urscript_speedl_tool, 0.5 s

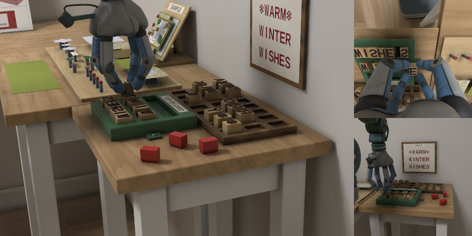R -112 278 1038, 5 100 2, 42 -4 91, 30, tips 0 -24 158, 25 0 158, 0 24 158, -24 0 158. Base. Camera 337, -1 33 94, 100 4 0

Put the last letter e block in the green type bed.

speedl(in_tool([0.001, 0.000, 0.003, 0.00, 0.00, 0.00]), a=5)
rq_move(212)
set_thumb([0.000, 0.000, 0.000])
set_index([0.000, 0.000, 0.000])
set_middle([0.000, 0.001, -0.002])
set_ring([0.001, 0.000, -0.002])
set_base([0.000, 0.000, 0.000])
